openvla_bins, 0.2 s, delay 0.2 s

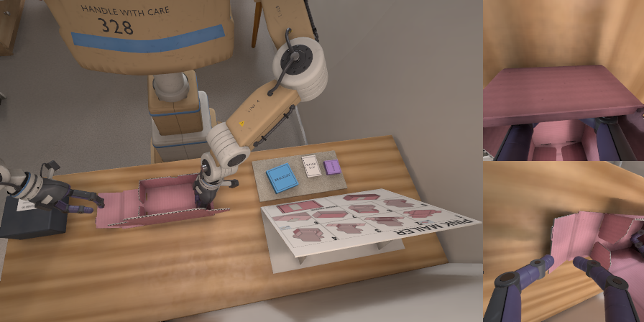R -407 127 663, 42 44 79, 89 -38 -26, 25, tips 0 -21 146, 0 21 147. L -134 122 739, -35 49 80, 21 87 -44, 0, tips 0 4 144, 0 -6 145. Base. Camera 754, 7 -38 -92

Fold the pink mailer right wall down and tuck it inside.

127 129 130 128 129 127 52 128 128 128 128 128 128 128 128 128 128 128 128 0 128 128 128 128 128 128 128 128 128
